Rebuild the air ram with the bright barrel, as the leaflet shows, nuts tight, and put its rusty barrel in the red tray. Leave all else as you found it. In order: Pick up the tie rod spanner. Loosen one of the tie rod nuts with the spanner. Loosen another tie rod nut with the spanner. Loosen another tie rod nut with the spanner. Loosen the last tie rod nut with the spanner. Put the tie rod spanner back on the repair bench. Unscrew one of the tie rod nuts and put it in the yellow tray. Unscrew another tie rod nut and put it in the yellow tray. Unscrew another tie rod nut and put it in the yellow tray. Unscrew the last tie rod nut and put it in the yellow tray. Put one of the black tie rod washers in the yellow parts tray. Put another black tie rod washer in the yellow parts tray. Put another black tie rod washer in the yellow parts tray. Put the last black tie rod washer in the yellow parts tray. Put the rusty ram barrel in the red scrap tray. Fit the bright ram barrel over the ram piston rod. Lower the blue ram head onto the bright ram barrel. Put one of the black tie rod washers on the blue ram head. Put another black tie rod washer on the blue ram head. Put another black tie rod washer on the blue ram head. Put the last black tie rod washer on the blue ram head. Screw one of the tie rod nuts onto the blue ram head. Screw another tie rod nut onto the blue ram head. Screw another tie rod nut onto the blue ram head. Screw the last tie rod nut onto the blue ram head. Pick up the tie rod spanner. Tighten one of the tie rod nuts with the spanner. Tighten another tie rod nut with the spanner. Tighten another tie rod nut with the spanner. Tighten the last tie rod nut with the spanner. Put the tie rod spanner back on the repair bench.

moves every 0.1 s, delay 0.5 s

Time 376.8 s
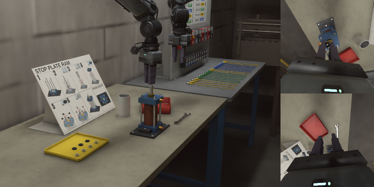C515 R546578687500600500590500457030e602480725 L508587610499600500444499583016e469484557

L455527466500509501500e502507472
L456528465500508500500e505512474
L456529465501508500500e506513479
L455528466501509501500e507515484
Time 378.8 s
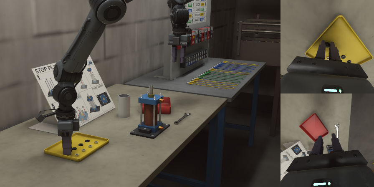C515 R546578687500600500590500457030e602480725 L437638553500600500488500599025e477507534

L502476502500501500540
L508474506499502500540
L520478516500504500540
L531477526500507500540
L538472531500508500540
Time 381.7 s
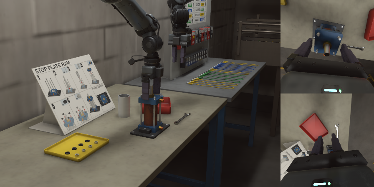C515 R546578687500600500590500457030e602480725 L513604618500600499544501590094e477493567

hold
L500502500
hold
hold
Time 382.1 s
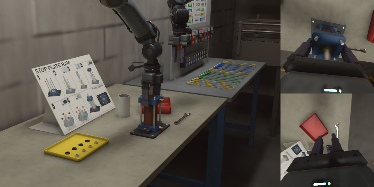C515 R546578687500600500590500457030e602480725 L513609617500600500544500590093e479496567

L500496500
L501489500
L500478500e492485501
L500469500
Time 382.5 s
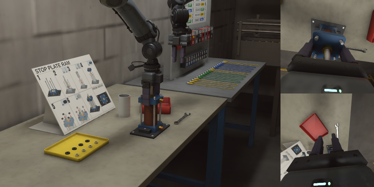C515 R546579687500600500590500457030e602480725 L513609618500600500544500590082e479496568

L500463501
L500462500
L499463499
R499500498500500500540 L499466498
R494501487500500500540 L495476490
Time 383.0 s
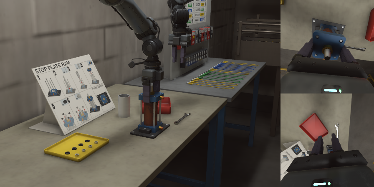C515 R546578687500600500590500457030e602480725 L513604617500600500544500590082e477493567

R487503474501500500540 L490487480
R479505459501500500540 L483495466
R475505448500500500540e444519487 L478498457
R473506443499500500536e431507484 L475499451
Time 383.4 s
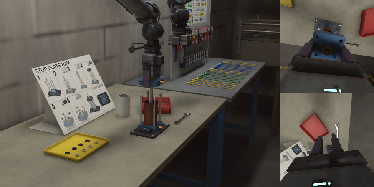C515 R546578687500600500590500457030e602480725 L513588617500600500544500590082e472484566

R472505445e424498477 L475500450
R473505446e426495470 L475500450
R473505445e433499462 L475499450
R473506444e437498455 L475499451
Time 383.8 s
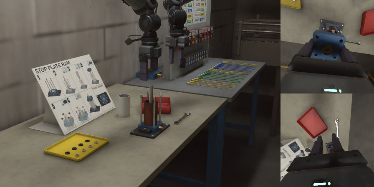C515 R541580677500600500590500457040e592486723 L509581609500600500544500590082e467479557

R474506444500500500500e446501452 L477500453
R475505449e460507453 L482500463
R479507454e474515457 L488499474
R485515468e488519468 L493499488
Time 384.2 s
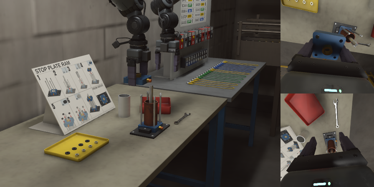C515 R529582652500600500590500457076e560487713 L498581587500600500544500590082e462475533

R491525481
R496536493500500500500
R499542498
R500535500
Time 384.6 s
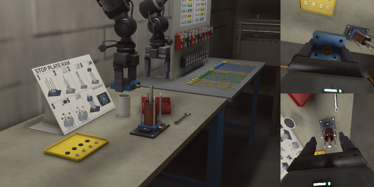C515 R518585627500600500590500456076e537488693 L488581566500600500544500590082e465470509

R500525501
R500519501
R500516500500500500469
R500509500
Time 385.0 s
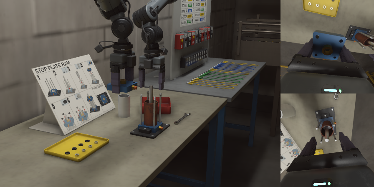C515 R513596617500600500590500456076e534497681 L487581563500600500544500590082e466469506

R500503500
hold
hold
hold
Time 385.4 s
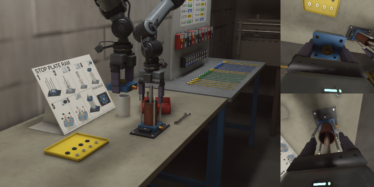C515 R513608617500600500590500456076e536503678 L487581563500600500544500590082e466469506

hold
hold
hold
hold
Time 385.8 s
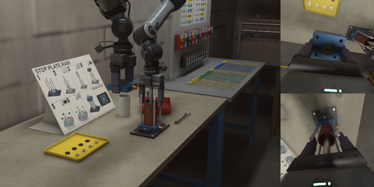C515 R513611617501600500590500456066e537504677 L487581563500600500544500590082e466469506

R500494500
R500487500
R499477500e494488507
R499468499e493484509
R499456500e493480511
R499448500e487468511
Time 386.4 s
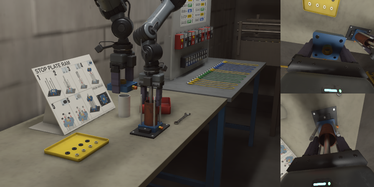C515 R513611617500600500590500456057e537504677 L487581563500600500544500590082e466469506

R498443500e478451507 L500499500
R499442499e475439503
R500447501500500500500e480439501
R501454505e490449505
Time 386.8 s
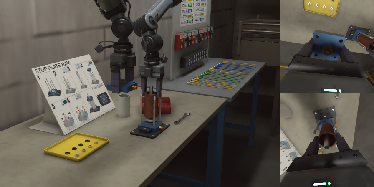C515 R513599617500600500590500457057e535500680 L487581563500600500544500590082e466469506

R503469514e501468512
R504485525e511484522
R507502540e521495532
R508515549e529502539
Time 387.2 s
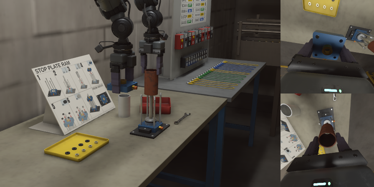C515 R513575617500600500590500457057e527480683 L487581563500600500544500590082e466469506

R508526552e536514540
R509532551e537518534
R510534550e535513529
R509533550e533510524
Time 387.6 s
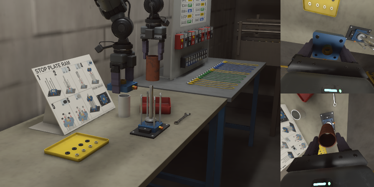C515 R515564626500600500590500457057e527465689 L487581563500600500544500590082e466469506

R508533550e532509521
R509533550e530509517
R509533549e526509513
R508532546e528514511
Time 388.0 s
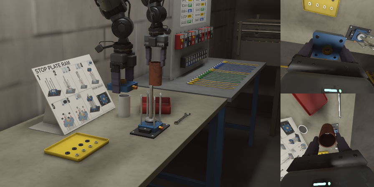C515 R518577648500600500590500456057e542470706 L487581563500600500544500590082e466469506

R506532536e521519505
R505534524e509519498
R501532511e498518493
R500528503e495517491
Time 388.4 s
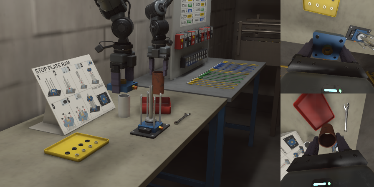C515 R522592671501600500590499456057e556474715 L487581563500600500544500590082e466469506

R500521499e495514492
R500516499500500500520e496510493
R499508500
hold
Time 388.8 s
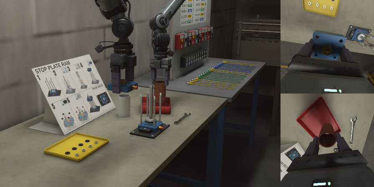C515 R525608685501600500590499456057e564482717 L487581563500600500544500590082e466469506

hold
hold
hold
hold
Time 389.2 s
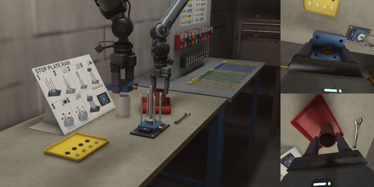C515 R525617685500600500590500456057e562488713 L487581563500600500544500590082e466469506

hold
R500487500
R499476500
R493478498
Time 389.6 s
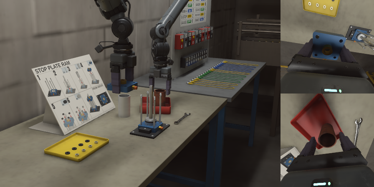C515 R525617685500600500590500456077e562489713 L487581563500600500544500590082e466469506

R486487493
R472495485
R459499480e468505479
R450501475e461507471
R447501473e460508465
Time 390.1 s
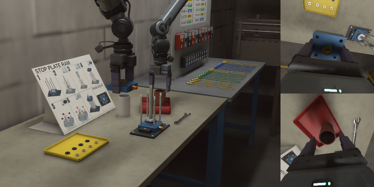C515 R525612685500600500590500456077e563485715 L487581563500600500544500590082e466469506

R446501473e462509460
R448501474e466508458
R460501479
R473501485
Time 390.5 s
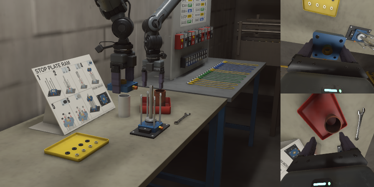C515 R513608679500600500590500456077e555486710 L487581563500600500544500590082e466469506

R486500493
hold
hold
hold
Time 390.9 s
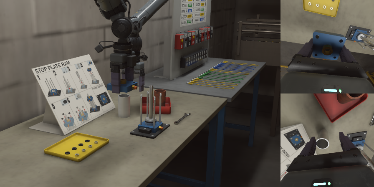C515 R490609667500600500590499456077e538489693 L487581563500600500544500590082e466469506

R499509501500500501500
R499518501
R501520500
R500517500
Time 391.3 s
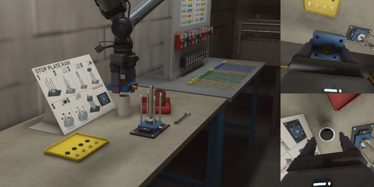C515 R482609663501600500590499456077e533491685 L487581563500600500544500590082e466469506

R499510500
R500503500
hold
R500500500500500500468
